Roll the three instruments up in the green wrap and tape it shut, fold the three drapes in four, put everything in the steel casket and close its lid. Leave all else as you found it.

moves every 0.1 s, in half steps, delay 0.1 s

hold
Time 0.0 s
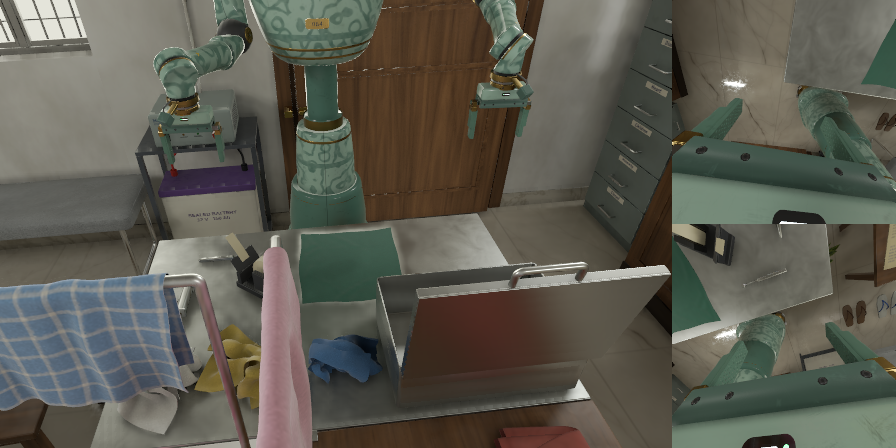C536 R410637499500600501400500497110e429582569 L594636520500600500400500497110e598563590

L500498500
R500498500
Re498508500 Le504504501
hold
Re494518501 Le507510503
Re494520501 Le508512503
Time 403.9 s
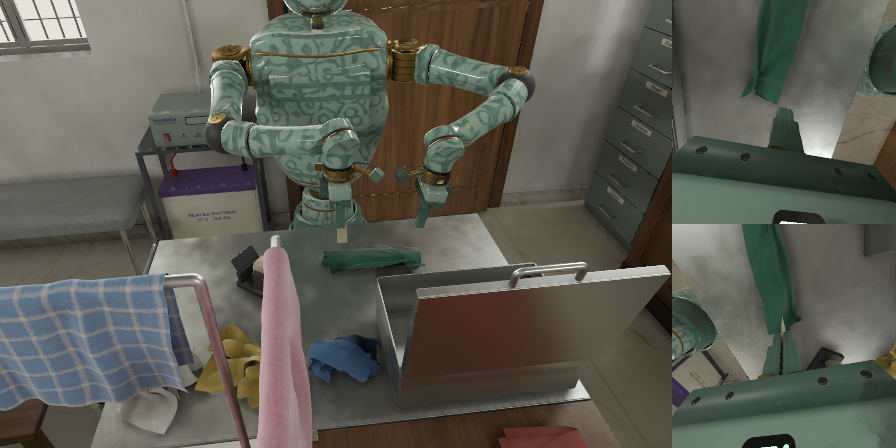C536 R495667470500600500503500400002e430619499 L543676481482598499496500600000e605607530

R444486504 L451504469512502488525
R428484504502500500500 L435504459516502486500
R430484506 L438506461516502484513
R434484507 L442504462514502484500
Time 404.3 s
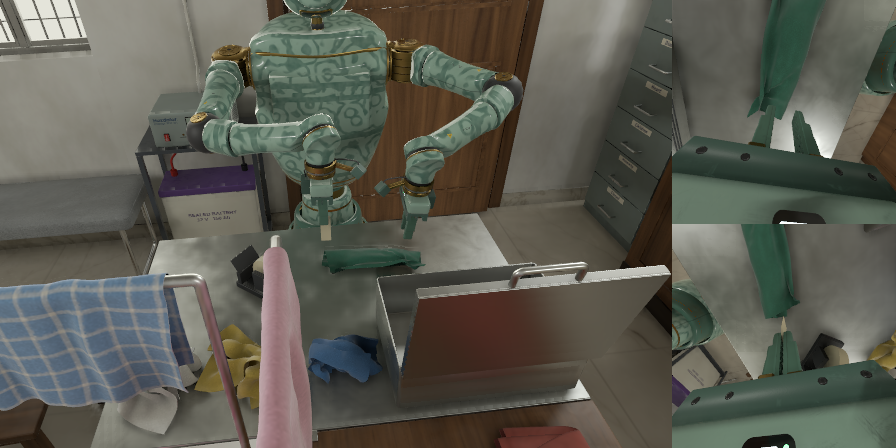C536 R484664470500600500503500400002e420618499 L533677474491599510497490599037e594607518

R440486507 L444506466514502486500
R460490504 L451520481515502492500
L461534496516502498500
R500498502 L468538501516500502500
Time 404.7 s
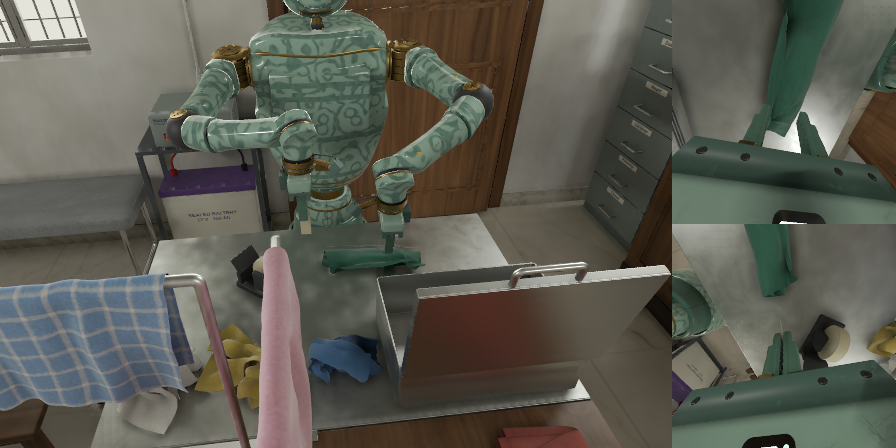C536 R473662471500600500503500400002e408616500 L521680468499598522497478598038e574608507

L470536502516500502500
L478522503
L492506501502500500500
hold
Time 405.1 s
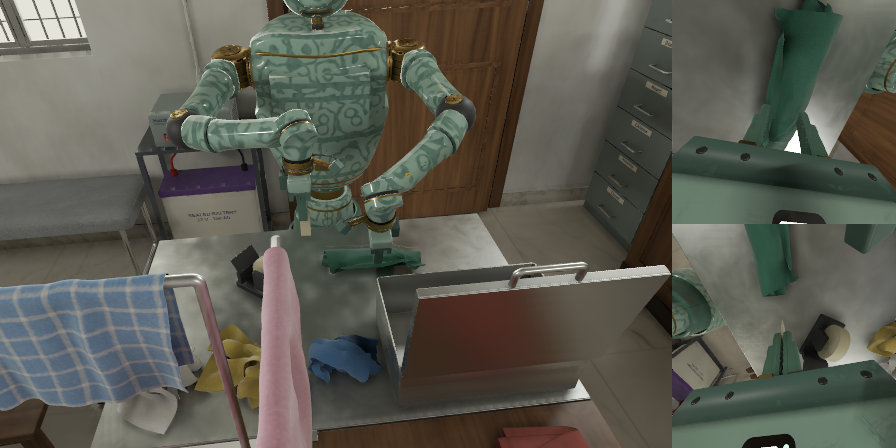C536 R473662471500600500503500400002e408616500 L516687469499595531497469595038e564614504

hold
L500500502
L498504502
L501508504e498498500
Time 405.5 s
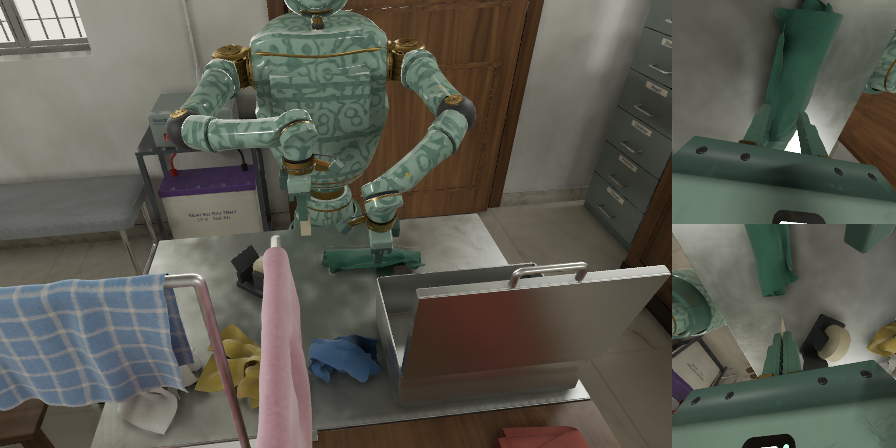C536 R474662471500600500503500400002e408616500 L516687469499595531497469595038e564614504

L501510504
L501508504
L501510506
L501510504
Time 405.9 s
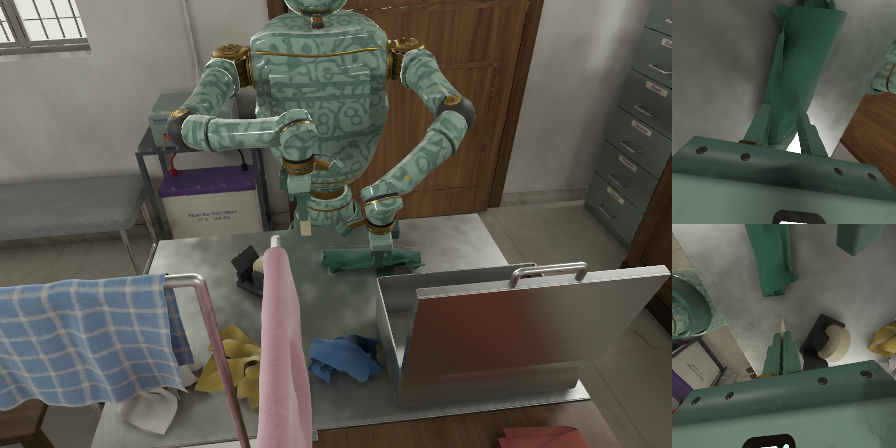C536 R474662471500600500503500400002e408616500 L516689469499595531497469595038e563614504

L499510504
L499510504
L499510504
L501510504
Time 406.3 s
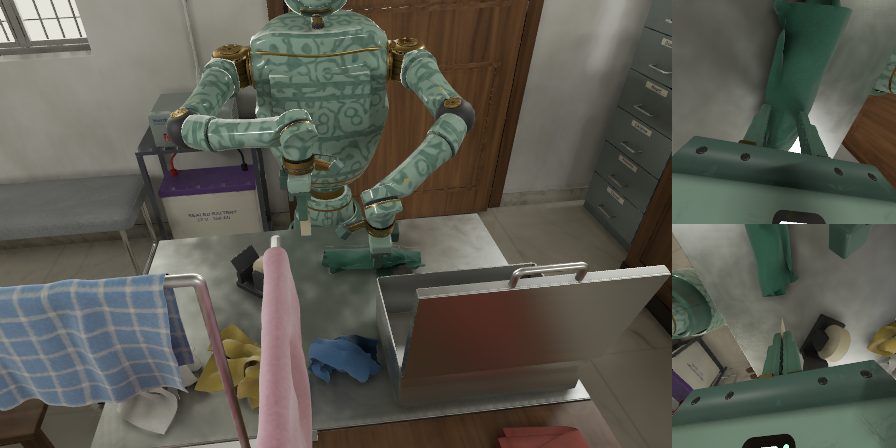C536 R474662471500600500503500400002e408616500 L516691470499595531497469595038e563615504

L501510506500500498497
L501510506
L499510504
L501508504
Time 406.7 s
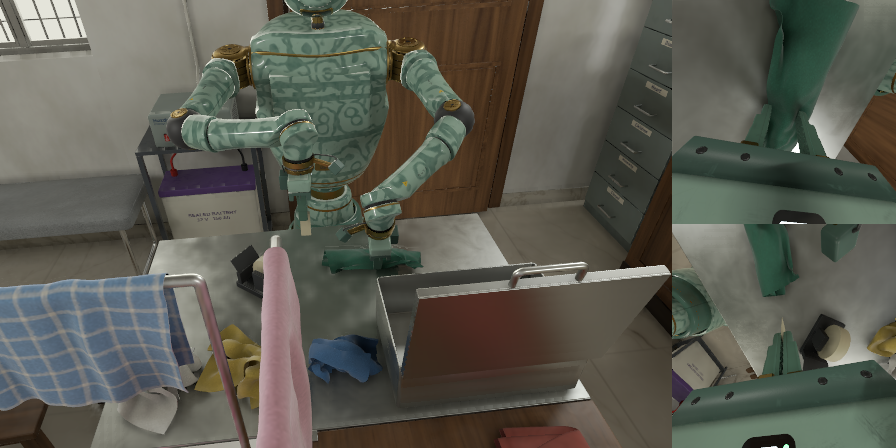C536 R474662471500600500503500400002e408616500 L516694471500595531497469595035e563617504

L500504502
hold
L500500502498502500503
hold
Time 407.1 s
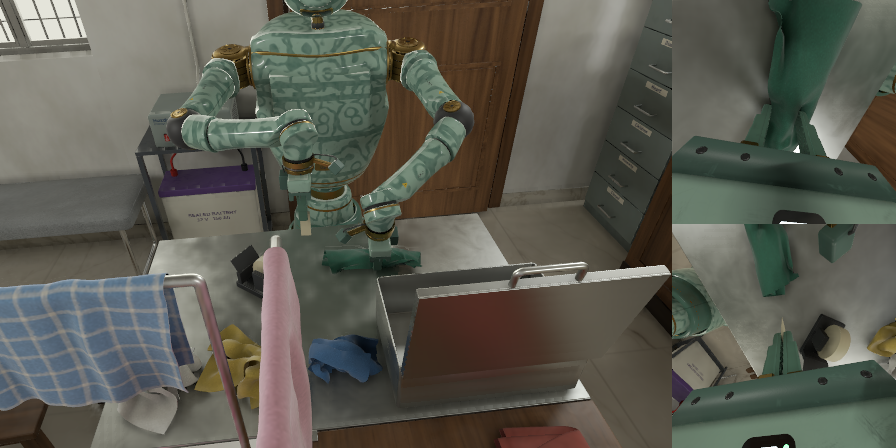C536 R474662471500600500503500400002e408616500 L516695471500595531497469595036e563617504

L500500500500500500497
hold
hold
hold
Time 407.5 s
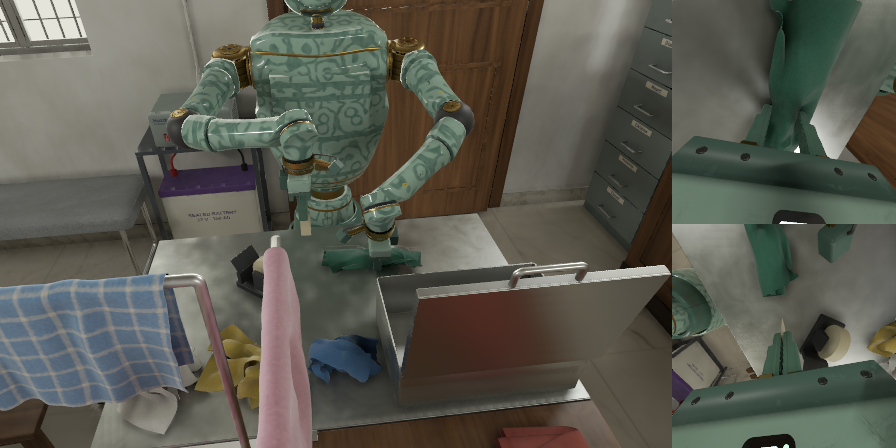C536 R474662471500600500503500400002e408616500 L516695471500595531497469595035e563617504

hold
L500500502500500500495
hold
L500502500498500500495
hold
